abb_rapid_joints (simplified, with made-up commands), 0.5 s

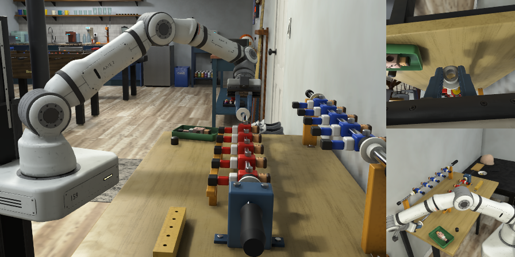R joints -56 52 59 -31 99 135, 486 433 75, 17 -66 -73, 97 24 0, 24. Torso joints 403. Camera 816 -848 331, -36 91 -23, 93 37 0
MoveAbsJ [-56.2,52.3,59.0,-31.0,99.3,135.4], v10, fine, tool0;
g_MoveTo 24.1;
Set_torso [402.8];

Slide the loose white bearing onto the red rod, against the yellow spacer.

MoveAbsJ [-55.7,52.8,58.6,-31.9,100.0,134.7], v20, fine, tool0;
g_MoveTo 1.0;
